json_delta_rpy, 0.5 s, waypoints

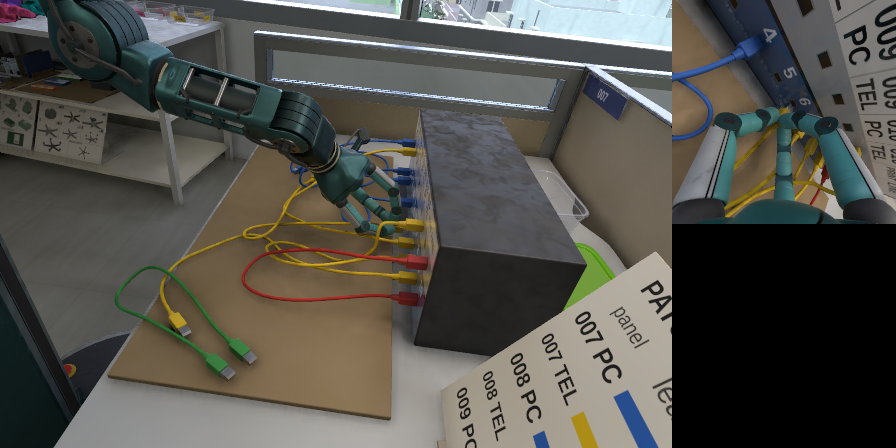R 471 -293 59, 57 -52 -64, -35 -85 39, 5, tips 0 -15 151, 2 1 148, -13 8 151. Base. Camera 35 -687 442, 52 64 -57, 81 -59 7

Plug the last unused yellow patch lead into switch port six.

{"arm": {"position": {"x": 8.1, "y": -7.5, "z": 0.4}, "rotation": {"roll": -0.3, "pitch": -0.3, "yaw": 0.1}, "grip": 0.00, "thumb": {"thumb_x": 0.0, "thumb_y": 6.3, "thumb_z": -3.0}, "index": {"index_x": -1.4, "index_y": -0.7, "index_z": -0.7}, "middle": {"middle_x": 8.2, "middle_y": -5.1, "middle_z": -4.2}}}
